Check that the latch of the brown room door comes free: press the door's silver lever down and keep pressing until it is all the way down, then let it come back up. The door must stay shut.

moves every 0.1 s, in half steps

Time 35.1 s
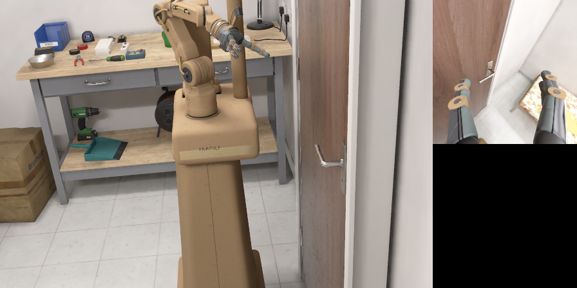C526 R512610627557534425431469434106t500437622i510562623m490562623e448595712

R497500497
R502506494503498503500t500506500i500494500m500494500
R511516491510496507500t500512500i500489500m500489500
R519526485518494511500i500489500m500489500
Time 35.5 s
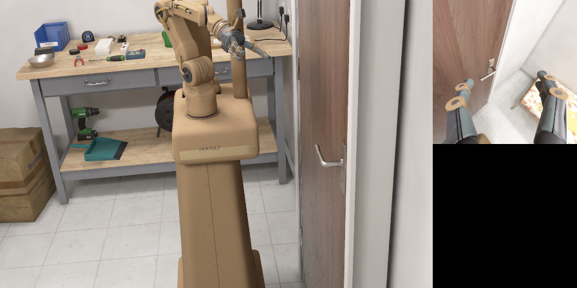C526 R513612626557538427433470432101t500442623i510557624m490557624e449593710

R526534480521490514500t500510499i500490499m500490499
R531538480525486515500t500507499i500490499m500490499
R535542479527484514500t500506500i500489500m500489500
R538544477526482509500t500505500i500488500m500488500
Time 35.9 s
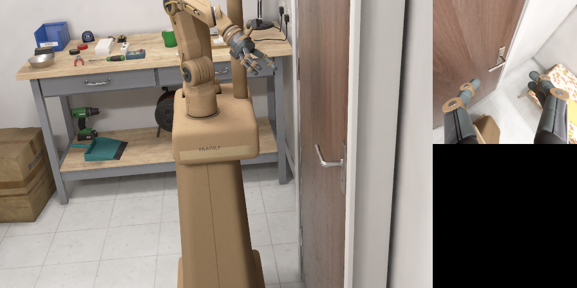C526 R522622622558558443444478420075t500453622i510542623m490542623e458586700

R538544477527482508500t500506500i500488500m500488500
R538544477526480503500t500507500i500488500m500488500
R538546477526478497500t500508500i500488500m500488500
R538546475525478492500t500509500i500488500m500488500
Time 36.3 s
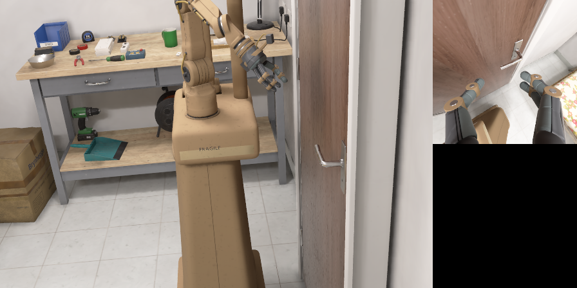C526 R531632618565568466458495409054t500461622i510529623m490529623e468581685

R538546477524480488500t500509500i500493500m500493500
R537546479521482483500t500509500i500495500m500495500
R535546479520482479500t500511500i500496500m500496500
R535546479517484476500t500503500i500499500m500499500
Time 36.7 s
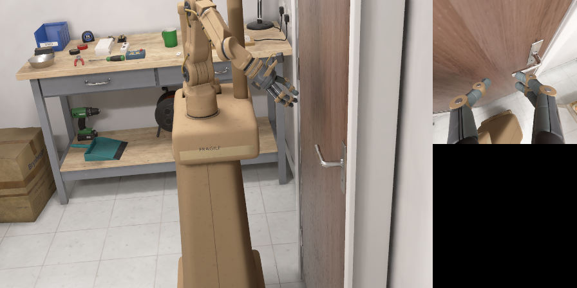C526 R540643614577563487472515405036t500472622i510522623m490522623e476583668

R535546481514488473500t500509498i500491498m500491498
R536548481512492470500t500503500i500499500m500499500
R536552483511494468500t500505500
R536554483507498469500t500506499i500497499m500497499
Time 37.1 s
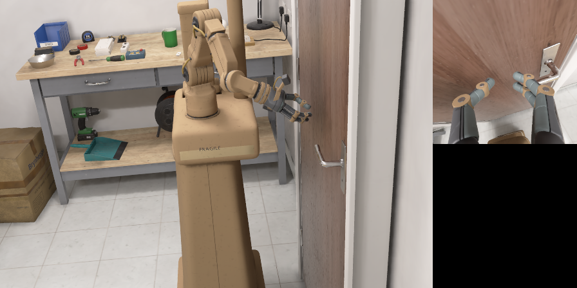C526 R549653610590544497483529406029t500477622i510520623m490520623e482592651

R533554484504500472500t500514496i500490497m500490497
R530550488500502477500t500501500i500501500m500501500
R525548491499504483500
R518542495501504490500t500493502
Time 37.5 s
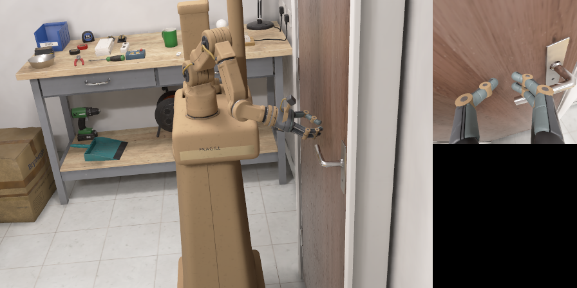C526 R556664608595530496486532406023t500481621i510518622m490518622e488603640

R511536497502502494500
R504528499501502496500
R500524500
R498520501496500499500
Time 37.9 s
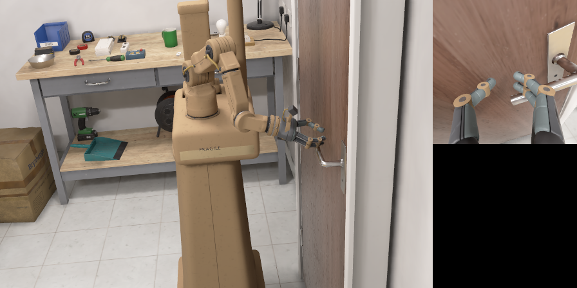C526 R557670607596527495486533407028t500478622i510520623m490520623e490609637

R498520501491498502500
R497516503493496502500
R499508502498498501500m500502501
R500504500500500500500m500503501
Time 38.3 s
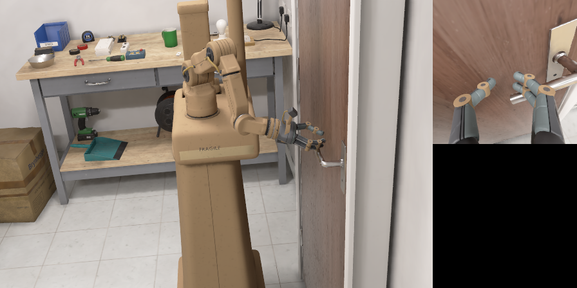C526 R557672608596528495487528405027t500478622i510520623m490519623e491611636

hold
hold
R498510499498498499500m500503501
R498520501492496500500m500504501
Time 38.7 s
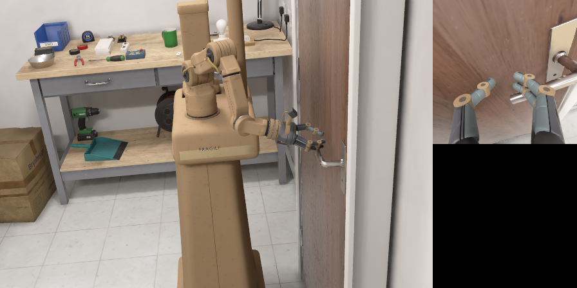C526 R557673608596527495487526404027t500478622i510520623m490519623e491611636

R498528501485494502500
R496536499479494502500
R497542497477492502500m500504501
R496544493477492502500m500505501
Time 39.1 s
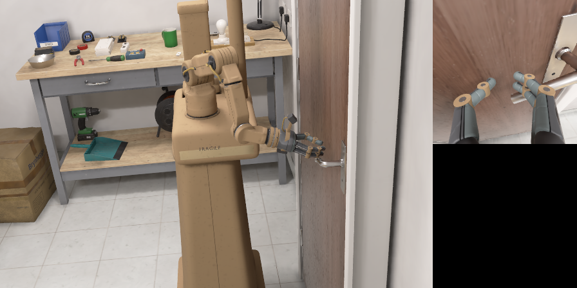C526 R557680608596528495492509401027t500478622i510520623m490519623e492616633

R497542489477492502500
R497540487479492500500
R498536485481494501500m500506500
R498530485485494502500m500507500
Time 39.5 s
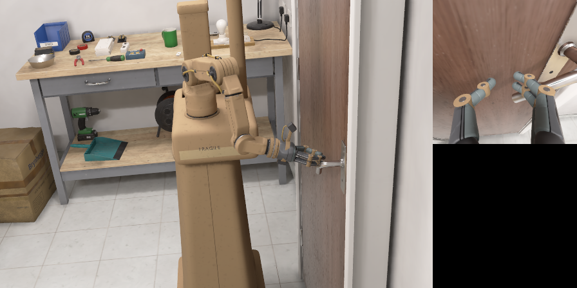C526 R556687606596527495497492400026t500478622i510520623m490518623e492624631

R497524487487496501500m500508501
R497520487489496501500
R499518487m500512502
Rm500515503
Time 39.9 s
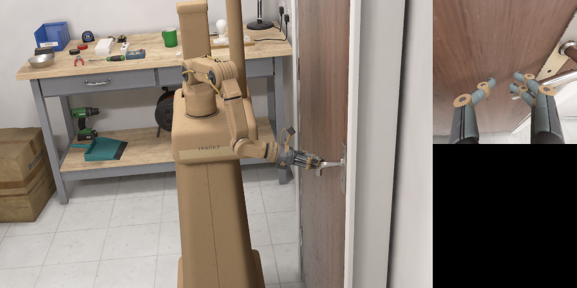C526 R555690605596528494498485401024t500478622i510520623m490512621e492627630

Rm500518503
Rm500521504
Rm500523504
R508504494506500500500m500524504
R509500496511500499500m500526503
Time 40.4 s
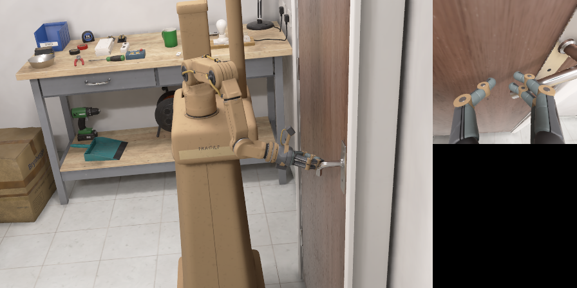C526 R555690605596528494498486401024t500478622i510520623m490513622e492627630

R510490501515502498500m500527503
R511478505519502497500m500527502
R512468508523504498500m500525502
R513462506528504497500
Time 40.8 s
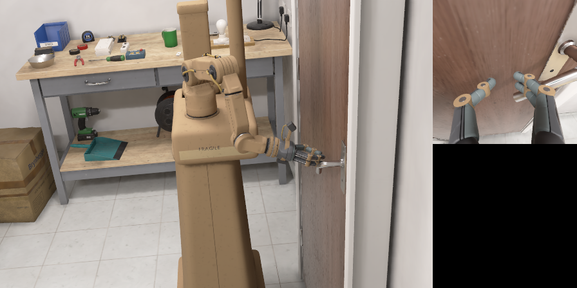C526 R556685607596528494494499400030t500478622i510520623m490524624e492622631

R510462503528506497500
R506462502528506497500m500513500
R504462499528506497500m500510499
R503462497526504497500m500507499
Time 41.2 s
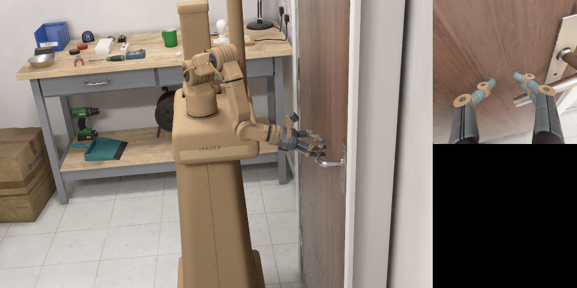C526 R558677608596528494488518402033t500478622i510520623m490531625e492614635

R502468494521504498500m500504499
R500476494517504499500m500502500
R500482494513502497500m500501500
R500484494509500498500m500499500
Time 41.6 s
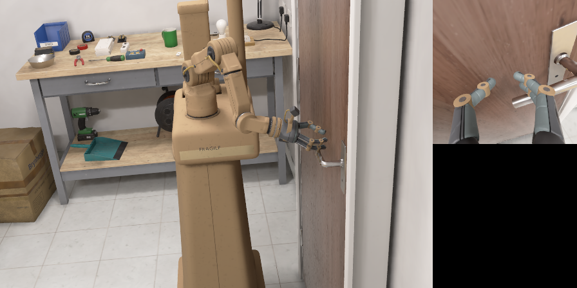C526 R558671608596528494486530406033t500478622i510520623m490530624e491610636

R497482495506500500500m500497500
R494478498m500496500
R494482500m500494499
R496490501m500494499
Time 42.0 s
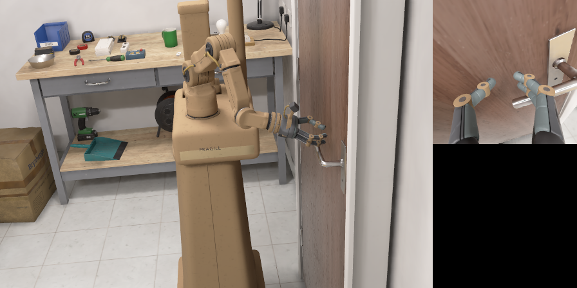C526 R558667607596528495485533407031t500478622i510520623m490526624e490607638

Rm500495499
hold
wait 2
Rm500499500
R496498499
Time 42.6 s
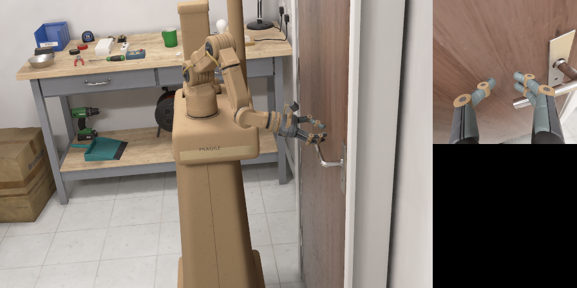C526 R558667607596528495486533407028t500478622i510520623m490521623e490607638

hold
hold
R494498498t500499500i500502500m500501500
R481488501500500506500t500493500i500507500m500507500
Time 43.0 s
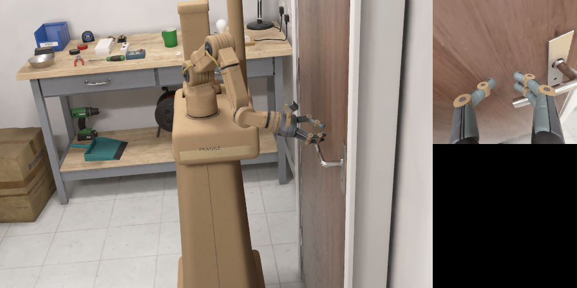C526 R557666607596528495485533407029t500478622i510521623m490521623e490607638

R465476505501500513500t500488500i500513500m500512500
R447468510501500519500t500483500i500517500m500517500
R434468513502500523500t500482500i500519500m500519500
R428472513501500525500t500481500i500519500m500520500
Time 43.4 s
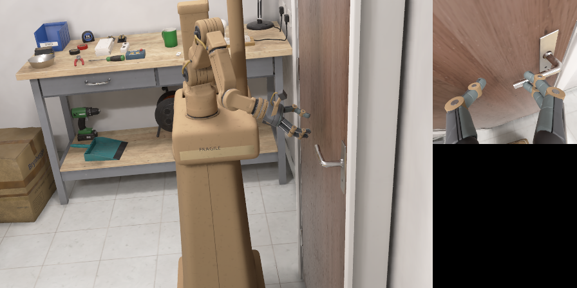C526 R545660610590543495480531407065t500460622i510539623m490539623e483597645

R426478512501500525500t500480500i500519500m500519500
R426482512502500523500t500481500i500519500m500518500
R430488512502498523500t500485500i500512501m500515500
R443492511503498519500i500509500
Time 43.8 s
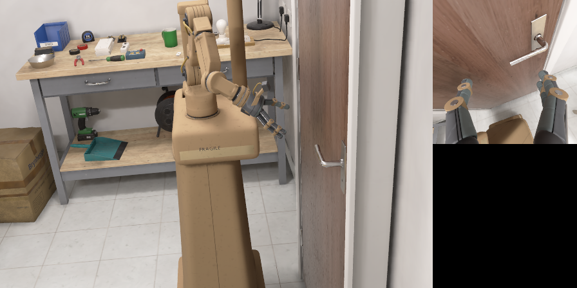C526 R530657613582557495475528407106t500438622i510560624m490561624e476589653

R459494507502500515500
R476498504
hold
hold
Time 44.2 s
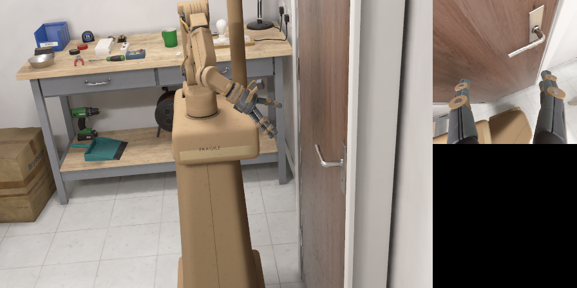C526 R526656613579561495474527407106t500436622i510563623m490563624e474587656

R499500498
hold
hold
hold
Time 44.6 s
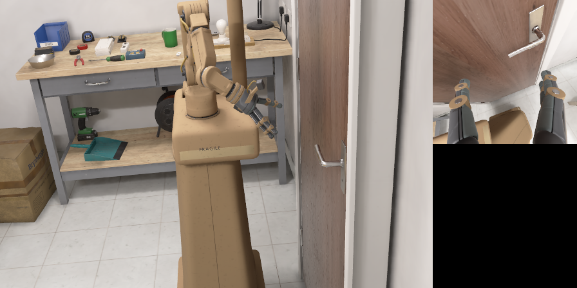C526 R526656613579561496474527407106t500436622i510563623m490563624e474587656

hold
hold
hold
hold
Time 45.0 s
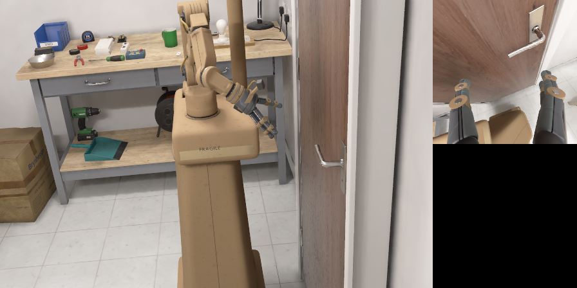C526 R526656613579561496474527407106t500436622i510563623m490563624e474587656

done
